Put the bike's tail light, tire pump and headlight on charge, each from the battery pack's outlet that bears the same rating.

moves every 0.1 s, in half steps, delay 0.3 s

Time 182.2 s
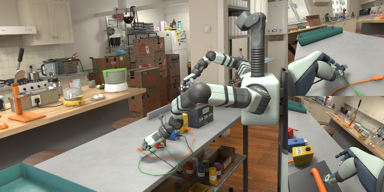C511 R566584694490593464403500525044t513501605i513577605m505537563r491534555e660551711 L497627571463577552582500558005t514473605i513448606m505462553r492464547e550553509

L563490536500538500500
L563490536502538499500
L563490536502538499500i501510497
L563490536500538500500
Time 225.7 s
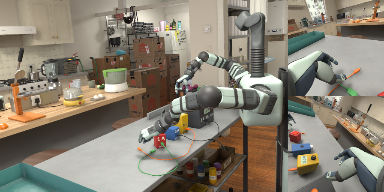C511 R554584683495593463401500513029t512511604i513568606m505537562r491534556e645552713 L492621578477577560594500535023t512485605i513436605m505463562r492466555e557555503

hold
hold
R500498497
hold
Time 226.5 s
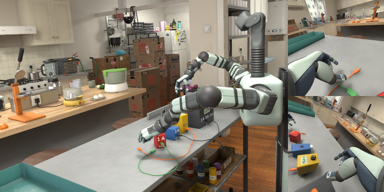C511 R554584683495593463401500513029t512511604i513568606m505537562r491534556e645551713 L492621579477577560593500536023t512485605i513436605m505463562r492466555e557555503

L501504494500526500500
L501502494501534502500
L500504493501538502500
L498504494502538499500
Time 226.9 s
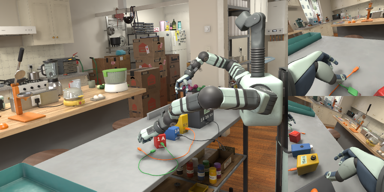C511 R554584683495593463401500513029t512511604i513568606m505537562r491534556e645551713 L492622578487577562598500520023t512485605i513436605m505463562r492466555e558556500

L499504496502538499500
L501504494501538502500
L501504494501538502500
L499504496500538500500
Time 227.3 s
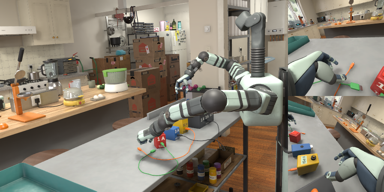C511 R554584683495593463401500513029t512511604i513568606m505537562r491534556e645551713 L492623578506577564600500491023t512485605i513436605m505463562r492466555e560558497

L499504496500538500500
L500504497500538500500
L500506497500536500500
L504510499500532500500
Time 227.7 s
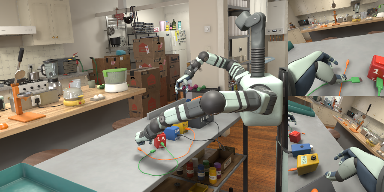C511 R554584683495593463401500513029t512511604i513568606m505537562r491534556e645551713 L492625577524577560593500463023t512485605i513436605m505463562r492466555e558560499

L507518503500526500500
L507528507502518499500
L509530509502510499500
L507524507500504500500
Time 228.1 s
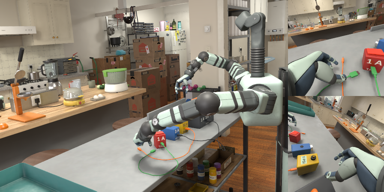C511 R554584683495593463401500513029t512511604i513568606m505537562r491534556e645551713 L493627577536577553583500444023t512485605i513436605m505463562r492466555e555562505

L505516504
L504508502
hold
hold
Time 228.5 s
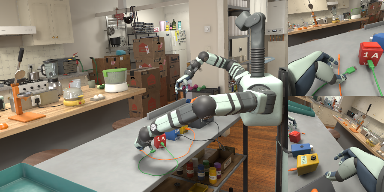C511 R554584683495593463401500513029t512511604i513568606m505537562r491534556e645551713 L494633578538577552580500440023t512485605i513436605m505463562r492466555e553566507

hold
L505502504t500496500i500503500
L510504510t500497500i500502500
L517510520500498500500t501491498i501508499m500500499r500500499
L522516526t500498500i500502500m500500501r500500501
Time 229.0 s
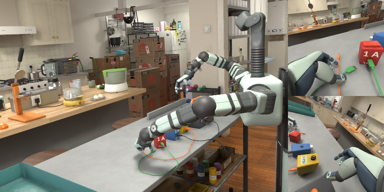C511 R554584683495593463401500513029t512511604i513568606m505537562r491534556e645551713 L495634579538577552580500440022t512485605i513436605m505463562r492466555e553566507

L519520523t500496499i500504499m501500500r500500501
L515518517t501490498i501509498m500500498r500500498
L510512510t500502500i499500500m499500500r500501500
L506508505m500500501r500500501
